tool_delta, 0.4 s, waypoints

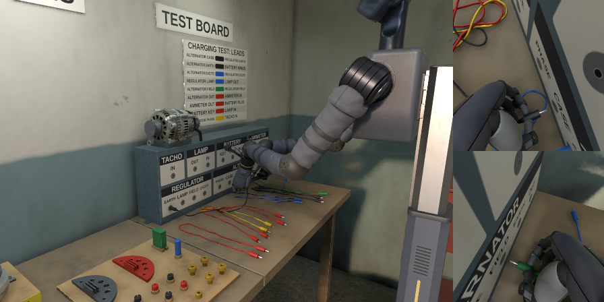R 137 459 1435, -47 88 7, 60 26 76, 1, tips 19 35 106, 18 57 108, 7 46 61, -10 44 55, -22 42 50. L 57 453 1323, 6 65 76, 42 -71 57, 1, tips 18 -35 106, 19 -57 107, 7 -45 62, -11 -43 56, -22 -42 51. Base. Camera 496, 0 21 98, 100 0 0

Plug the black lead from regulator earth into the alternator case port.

R501500501500500500499t500512494i502489494m500500501r500499500l500500500 L502501500500500500501t502488494i502511494m500500499r500500500l501501500
